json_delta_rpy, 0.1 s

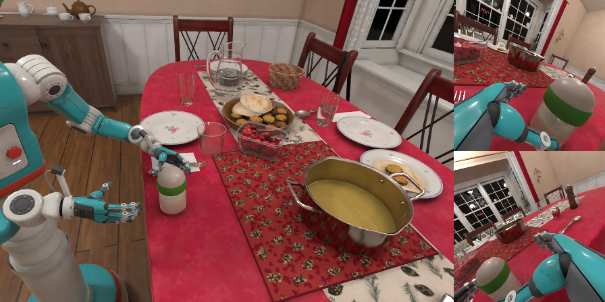R 359 75 894, 17 97 -17, 98 -17 0, 63, tips 10 -17 77, 14 78 77, 3 78 78, -8 79 75, -19 77 62. L 345 242 828, 62 -74 -26, -77 -64 0, 63, tips 10 9 80, 14 -76 78, 3 -77 78, -8 -79 75, -18 -75 63. Camera 704 -182 1298, -35 73 -58, 88 47 7

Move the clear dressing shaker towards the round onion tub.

{"left": {"position": {"x": 9.9, "y": -11.9, "z": -5.5}, "grip": 0.99, "thumb": {"thumb_x": 0.2, "thumb_y": 2.2, "thumb_z": -0.9}, "little": {"little_x": -0.2, "little_y": -0.9, "little_z": -0.1}}}
